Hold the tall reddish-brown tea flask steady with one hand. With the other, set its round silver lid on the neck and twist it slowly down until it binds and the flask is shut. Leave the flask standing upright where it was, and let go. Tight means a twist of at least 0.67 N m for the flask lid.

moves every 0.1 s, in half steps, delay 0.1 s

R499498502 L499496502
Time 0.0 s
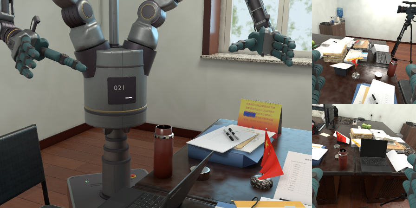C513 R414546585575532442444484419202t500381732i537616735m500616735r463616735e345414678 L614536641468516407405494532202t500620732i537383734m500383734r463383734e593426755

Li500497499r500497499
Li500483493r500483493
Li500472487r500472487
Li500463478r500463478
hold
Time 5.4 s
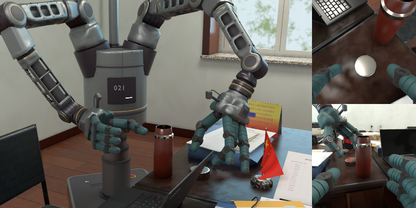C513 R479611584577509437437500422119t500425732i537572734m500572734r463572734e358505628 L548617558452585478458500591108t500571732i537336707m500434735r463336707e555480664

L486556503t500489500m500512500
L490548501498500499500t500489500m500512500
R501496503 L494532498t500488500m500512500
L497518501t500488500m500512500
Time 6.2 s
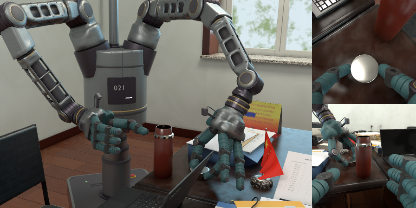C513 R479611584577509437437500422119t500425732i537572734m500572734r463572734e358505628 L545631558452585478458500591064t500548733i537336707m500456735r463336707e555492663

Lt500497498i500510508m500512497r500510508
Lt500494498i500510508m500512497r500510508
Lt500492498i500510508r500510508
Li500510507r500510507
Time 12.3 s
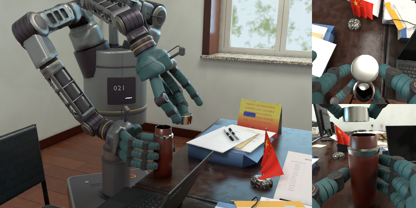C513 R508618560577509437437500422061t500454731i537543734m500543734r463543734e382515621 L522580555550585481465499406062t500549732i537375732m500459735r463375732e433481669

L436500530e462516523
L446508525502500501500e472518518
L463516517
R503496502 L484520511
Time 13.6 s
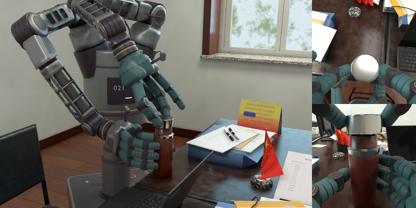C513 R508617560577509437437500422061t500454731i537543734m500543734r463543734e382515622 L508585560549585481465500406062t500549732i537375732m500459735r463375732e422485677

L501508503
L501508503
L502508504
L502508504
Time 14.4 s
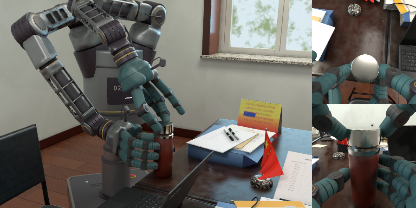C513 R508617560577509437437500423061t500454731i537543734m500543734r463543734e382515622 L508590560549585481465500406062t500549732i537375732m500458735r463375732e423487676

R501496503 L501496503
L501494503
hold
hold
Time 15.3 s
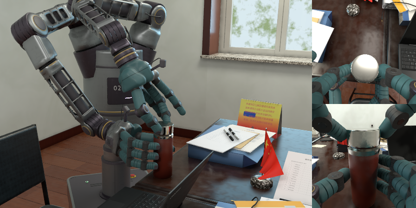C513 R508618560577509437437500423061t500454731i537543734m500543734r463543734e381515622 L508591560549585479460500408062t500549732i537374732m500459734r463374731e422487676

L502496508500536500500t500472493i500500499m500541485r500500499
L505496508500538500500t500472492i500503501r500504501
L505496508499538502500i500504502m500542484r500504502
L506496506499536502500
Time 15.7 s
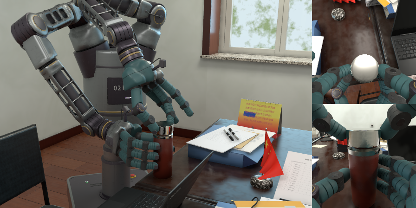C513 R508617560577509437437501423061t500454731i537543734m500543734r463543734e381516622 L509591561542584467437500422060t500548732i537373731m500459734r463373731e422474679

L506496506501536503500e562416485
L504496505502538501500e584408480
L504496505501538503500
L504496505502534504500e628406474
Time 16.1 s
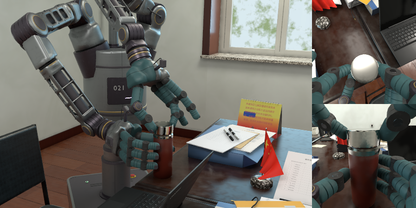C513 R508617560577509437437501423061t500454731i537543734m500543734r463543734e381515622 L509591561532584456418501443060t500547731i537375732m500459734r463375732e434454678

L507498504503534507500e644418475
L504498505503534507500e667426476
L507498504501534506500
L505496503501536506500
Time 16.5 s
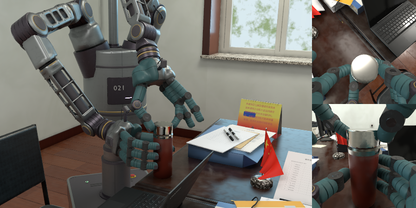C513 R508617560577509437437501423061t500454731i537543734m500543734r463543734e381515622 L510591561519585451407501465060t500547731i537375732m500459734r463375732e463434674

L505496503501536506500
L506496502501536506500
L504496500501538506500
L504496500500540504500
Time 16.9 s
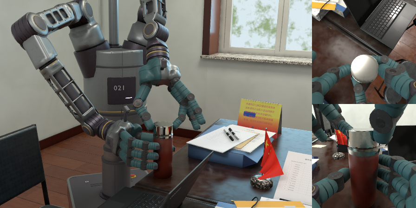C513 R508617560577509437437501423061t500454731i537543734m500543734r463543734e381515622 L510591561506585448401501490060t500547731i537375732m500459734r463375732e497426673

L506496502498540506500
L506494502498538506500
L507494500500538504500
L504496500500538504500
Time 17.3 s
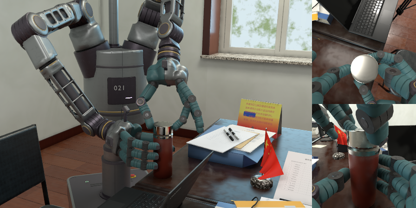C513 R508617560577509437437501423061t500454731i537543734m500543734r463543734e381515622 L511591561489585449402501522060t500547731i537375732m500459734r463375732e527429676

L504496500500538504500
L504496500500538504500
L503496499500540504500
L503496499500538504500
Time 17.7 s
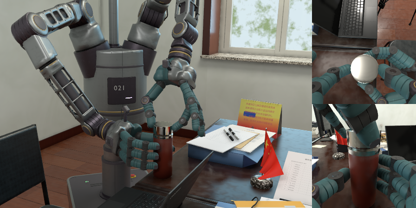C513 R508617560577509437437501423061t500454731i537543734m500543734r463543734e381515622 L511591561476585453411500545060t500547731i537375732m500459734r463375732e537432677

L503496499501538503500
L503496499499538502500
L501496498498538503500
L503496499500536504500
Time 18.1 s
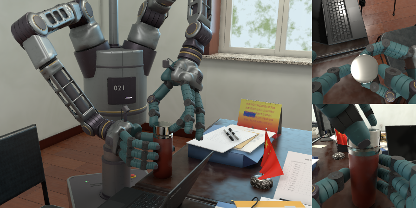C513 R508617560577509437437501423061t500454731i537543734m500543734r463543734e381515622 L512591560462585463430500571060t500547731i537375732m500459734r463375732e548441676

L501496498501536503500
L501496498499534502500
L498496499499530502500
L500496500499520502500
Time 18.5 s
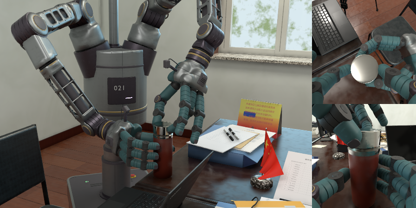C513 R508617560577509437437501423061t500454731i537543734m500543734r463543734e381515622 L512591560454585473448499586060t500547731i537375732m500459734r463375732e551447674

hold
hold
L496496502500500500500
hold
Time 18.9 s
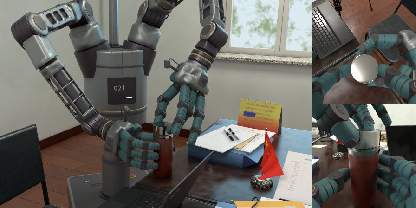C513 R508617560577509437437501423061t500454731i537543734m500543734r463543734e381515622 L512591560452584476454500589060t500547731i537375732m500459734r463375732e552451672

hold
L498496503500494500500t500485496i500501500m500524493r500501500
L497496505499486502500t500499500i500501500m500503500r500501500
L497498505498478503500t500501500i500499500m500499500r500499500
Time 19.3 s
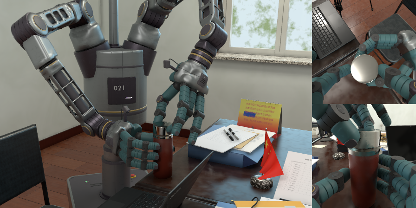C513 R508617560577509437437501423061t500454731i537543734m500543734r463543734e381515622 L512591560453585474452500588061t500548731i537375732m500459734r463375732e551450672

L498498506497470505500t500501500i500499500m500499500r500499500
L497498508496466507500t500502500m500499500
L496498510494462506500t500502500m500499500
L497498508494462506500t500508500i500486492m500491500r500486492
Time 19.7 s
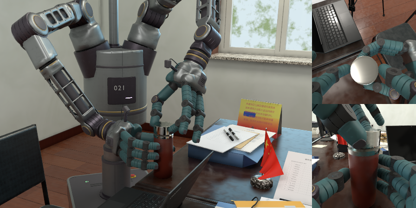C513 R508617560577509437437501422061t500454731i537543734m500543734r463543734e381515622 L512591560457582462434500575066t500550732i537374732m500456735r463374732e554445677

L497498508494462506500t500509500i500478487m500490500r500478487
L498498506497464505500t500505500i500470481m500491499r500470481
L497498508498464503500t500501500i500476484m500497500r500476484
L497496508499464502500i500485489m500501500r500485489
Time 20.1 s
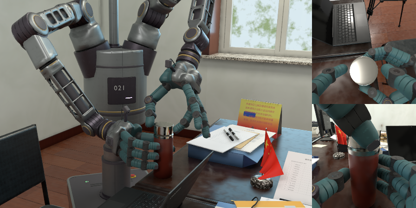C513 R508618560577509437437500422061t500454731i537543734m500543734r463543734e381515622 L511591560467579449416500554083t500557732i537349717m500446734r463349717e557441681

L493496507499464502500i500492493r500492493
L494498506500464500500t500499500i500497497m500501500
L494498506500464500500i500494494r500494494
L493496503500464500500i500494494r500496496
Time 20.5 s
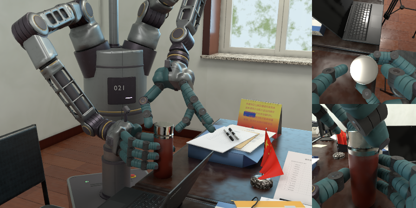C513 R508618560577509437437500422061t500454731i537543734m500543734r463543734e381515622 L511591561484579440403499525081t500556732i537341711m500447734r463342712e553438681

L493496503500462500500i500494494
L492498502501464498500i500496496
L492498502499464497500i500496496r500496496
L493498503499462497500i500496496r500496496
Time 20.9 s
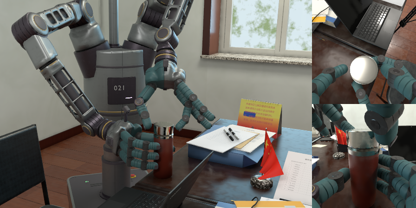C513 R508618560577509437437500422061t500454731i537543734m500543734r463543734e381515622 L511591561499579438400499501081t500556732i537342712m500447734r463343713e547436679

L493498503501462498500i500496496r500496496
L493496500501462498500i500496496r500491492
L493496500501462498500i500496496
L493498500499464497500i500496497
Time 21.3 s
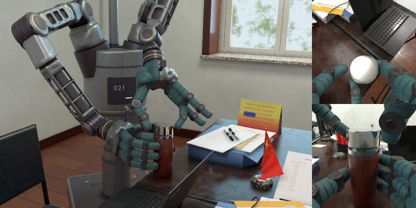C513 R508618560577509437437500422061t500454731i537543734m500543734r463543734e381515622 L510591561516579441404499473081t500556732i537345715m500447734r463344713e535435674

L494496498499464497500
L494496498501462498500r500494494
L495494497500462500500i500494494
L494496498498462499500i500494494
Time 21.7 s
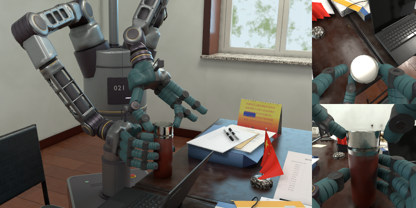C513 R508618560577509437437500422061t500454731i537543734m500543734r463543734e381515622 L509591561532579448415500447081t500556732i537342713m500447734r463340710e524437669

L497498498499462497500i500494494r500494494
L495498497499464497500i500496496
L496496495498464499500
L497496498498468499500i500496497
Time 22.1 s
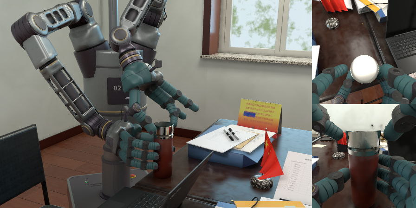C513 R508618560577509437437500423061t500454731i537543734m500543734r463543734e381515622 L509592561546579459433500426081t500556732i537344714m500447734r463340710e515443664

L497496501500474500500i500496497
L500496500498486499500
Li500494494
Li500494494
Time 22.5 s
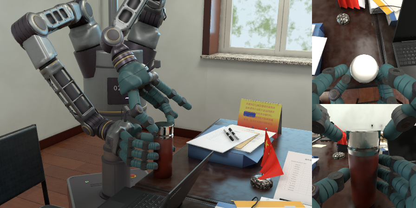C513 R508618560577509437437500422061t500454731i537543734m500543734r463543734e381515622 L508592561552579467446500416081t500556732i537342712m500447734r463340710e510448660

hold
Lt500498500m500503500r500496496
Lt500492500m500508500
Lt500488500m500512500
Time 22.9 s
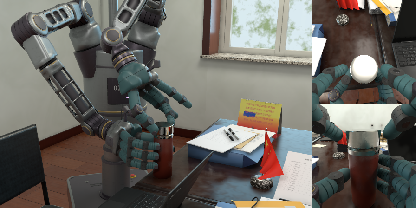C513 R508618560577509437437500422061t500454731i537543734m500543734r463543734e381515622 L508591560552579466446500416079t500555732i537336706m500448734r463341711e509448660

Lt500488500m500512500
Lt500501500m500501500
Lt500493498i500505504m500514496r500497498
Lt500483495i500508507m500530490r500502501
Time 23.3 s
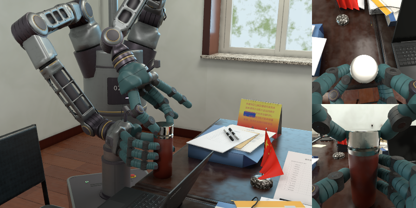C513 R508618560577509437437500423061t500454731i537543734m500543734r463543734e381515622 L508591561552578466445500416066t500549732i537336706m500454735r463341712e509448660

Rt500525493i500484496m500484496 Lt500474492i500510508m500540486r500507506
L501496503500502500500i500510508r500510508
L500496504500510500500t500473492i500510508m500540486r500510508
L501494506500518500500i500510507r500510507
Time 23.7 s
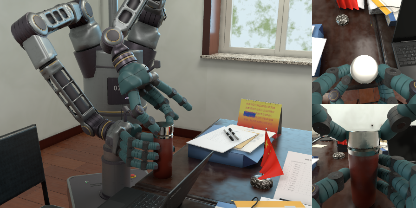C513 R508617560577509437437500422061t500454731i537542734m500543734r463543734e381515622 L508592560552578466444500417062t500547731i537347716m500457734r463349718e509448660

L504494505499528502500i500511507r500506504
L506496506499534502500i500511507
L506494506499538502500i500511506m500541486r500499499
L506494506502538501500i500511506e548482518
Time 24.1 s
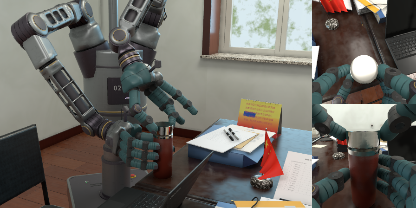C513 R508617560577509437437501423061t500454731i537542734m500543734r463543734e381515622 L509592561543578455428500431061t500547731i537360724m500457734r463361726e514443664

L506496506502536501500i500511506
L506496506501536503500i500510505
L506496506499536502500
L507496504499536502500
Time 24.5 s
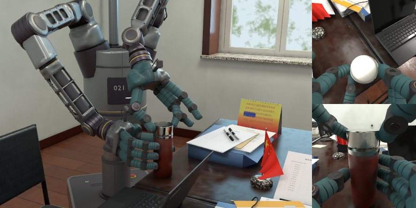C513 R508617560577509437437501423061t500454731i537542734m500543734r463543734e381515622 L509592561530578446412501453061t500547731i537373731m500457734r463364728e523438668

L507496504501536503500
L507494504501538503500
L507496504501538503500
L505496503501536503500
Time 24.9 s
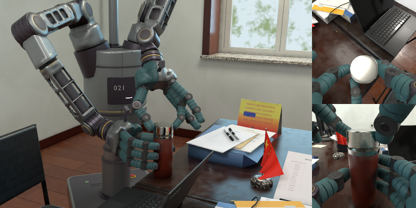C513 R508617560577509437437501423061t500454731i537542734m500543734r463543734e381515622 L510592561514579440402501479061t500547731i537375732m500457734r463364728e533435673

L505496503499536502500
L506496502499538502500
L508496503501538503500
L506496502501536503500
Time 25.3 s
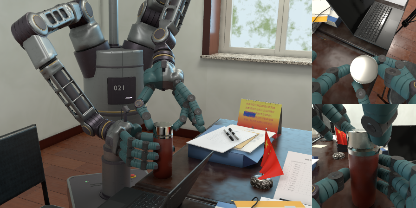C513 R508617560577509437437501423061t500454731i537542734m500543734r463543734e381515622 L510592561497579438400501506061t500547731i537375732m500457734r463364728e544435677

L506496502499536502500
L504496500499536502500
L506496499499538502500
L506496499499538502500
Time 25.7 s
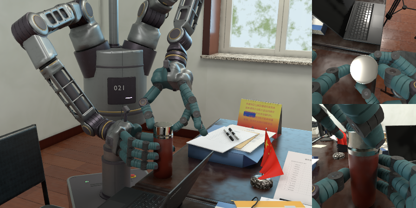C513 R508617560577509437437501423061t500454731i537543734m500543734r463543734e381515622 L511592561478579442407501536061t500547731i537375732m500457734r463364728e555439681

L507496500499536502500
L506496499501536503500
L504496498500536500500
L504496498500536500500
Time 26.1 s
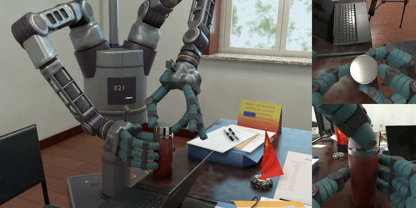C513 R508617560577509437437501423061t500454731i537542734m500543734r463543734e381515622 L512592561465579450418500557061t500547731i537375732m500457734r463364728e559442682

L503496499499534502500
L504496498499534502500
L504496498499536502500
L502498497500536500500
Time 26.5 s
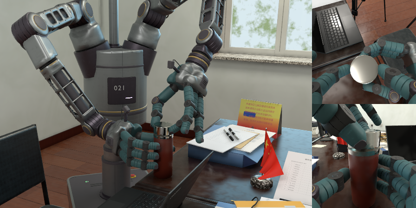C513 R508617560577509437437501423061t500454731i537542734m500543734r463543734e381515622 L512592561452579461437500577061t500547731i537375732m500457734r463364728e563449680

L501496498500530500500
L500496500500522500500
L499496502500512500500
L499496502
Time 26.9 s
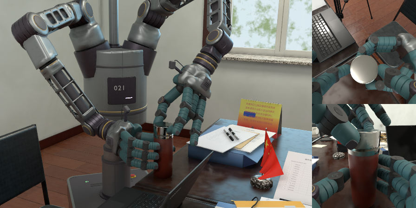C513 R508617560577509437437501423061t500454731i537542734m500543734r463543734e381515622 L512592560445579472455500589061t500547731i537375732m500457734r463364728e563457676

hold
hold
hold
R502496501
L499496502
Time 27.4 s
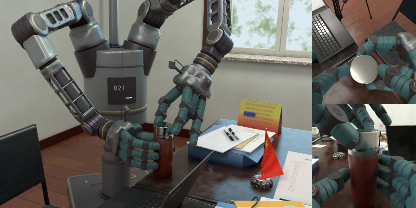C513 R508617560577509437437501423061t500454731i537542734m500543734r463543734e381515622 L512592560445579472454500589061t500547731i537375732m500457734r463364728e562457676

L497496501
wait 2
R501496503
hold
L496496502499496502500t500487497m500521495r500497498
L496496502499490502500t500499500m500501500r500499500
R501498503 L497496505500482500500t500501500m500499500
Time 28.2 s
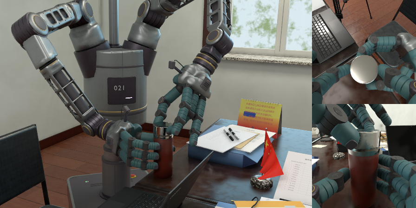C513 R508617560577509437437501423061t500454731i537542734m500543734r463543734e381515622 L512592560445579471454500589062t500547731i537375732m500457734r463364728e563457676

L496496507500472500500t500502500m500499500r500499499
L494498506500466500500t500502500m500499500
R501500503 L496496507500464500500t500503500i500497499m500498500
L497496508500462500500t500507500i500481490m500493500r500486491
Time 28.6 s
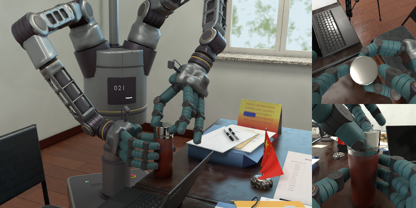C513 R508618560577509437437501422061t500454731i537542734m500543734r463543734e381516622 L512592560452579462438500578067t500549731i537375732m500454734r463364728e563451680

L497496508500462500500t500506500i500478488m500492500r500481487
L496498507500462500500t500504501i500478487m500495500r500484489
R497502501 L494496506500462500500i500479485r500491493
L494496506500462500500i500483487r500493494
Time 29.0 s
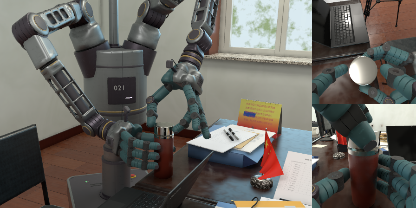C513 R509618560577509437437500422061t500454731i537542734m500543734r463543734e382516622 L511592561464578449418500558079t500555731i537354721m500447734r463348717e561444682

R498502503 L492496505500462500500r500492493
L495498504501464498500i500494495r500491492
R498504503 L492498505501464498500
L493496503500462500500
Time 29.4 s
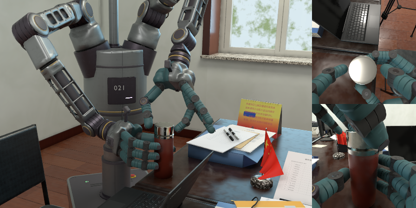C513 R509618560577509437437500422061t500454731i537542734m500543734r463543734e382516622 L511592561480578441405500532080t500555732i537337708m500447734r463339710e555439682

L493498503500462500500
L492498502501462498500
L492498502501462498500e433492472
L490496501501462498500
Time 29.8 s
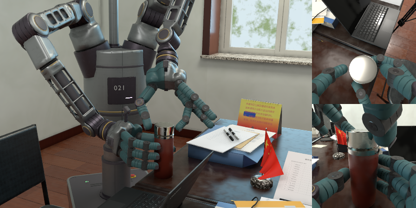C513 R509618560577508437437500422061t500454731i537542734m500543734r463543734e382516622 L511592561497578438400499504080t500555732i537336707m500447734r463336707e545436678

L494498501501462498500
L491496499501462498500
L490498501501462498500
L491496499501462498500
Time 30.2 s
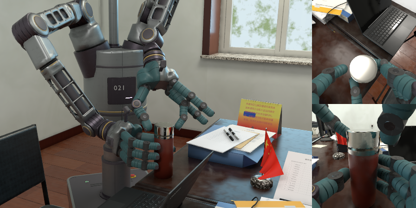C513 R509618560577508437437500422061t500454731i537542734m500543734r463543734e382516622 L510592561515579440403499475080t500555732i537336707m500447734r463336707e533435673

L495496497499462497500
L494498498501462498500
L492496497500462500500e456530472
L493496496498462499500e461534473
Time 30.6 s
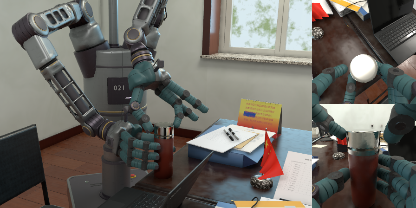C513 R509618560577508437437500422061t500454731i537542734m500543734r463543734e382516622 L509592561531579447414500449080t500555732i537336707m500447734r463336707e521437668

L496496495499462497500
L495498497499462497500
L493496496498462499500
L496498495498462499500
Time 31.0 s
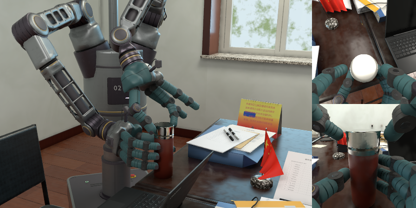C513 R509618560577508437437500422061t500454731i537542734m500543734r463543734e382516622 L509592561545579459432500426080t500555732i537336707m500447734r463336707e512443663

L496496495498464499500
L498498496500466500500
L499498497498470499500
L501498498498480499500
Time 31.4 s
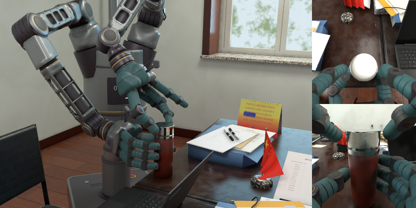C513 R509618560577509437437500422061t500454731i537542734m500543734r463543734e382516622 L508592560556579475458501409080t500555732i537336707m500447734r463336707e504454658

L500496500498492499500
hold
hold
hold
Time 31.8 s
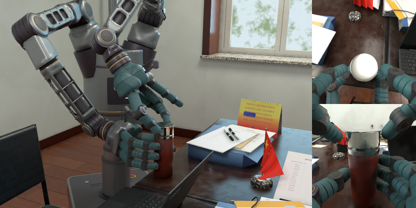C513 R509618560577508437437500422061t500454731i537542734m500543734r463543734e382516622 L508592560558579479465501406080t500555732i537336707m500447734r463336707e503455657

hold
hold
L502498504
hold
L503498502
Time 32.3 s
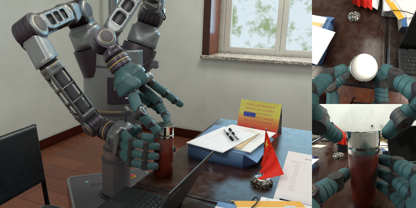C513 R509618560577508437437500422061t500454731i537542734m500543734r463543734e382516622 L508592560558579478464500407080t500555732i537336707m500447734r463336707e503455657

hold
hold
Lt500497500m500502500
Lt500492500m500508500
Lt500488500m500511500
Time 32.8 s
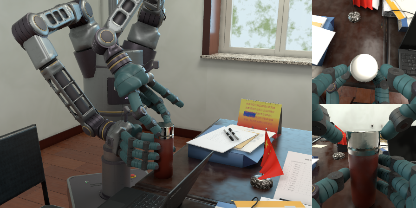C513 R509618560577508437437500422061t500454731i537542734m500543734r463543734e382516622 L508592560558579478464500407079t500555732i537336707m500447734r463336707e503455657

Lt500488500m500511500
Lt500498500m500503500
Lt500490497i500503503m500516496r500506505
Lt500480494i500508507m500532490r500510508
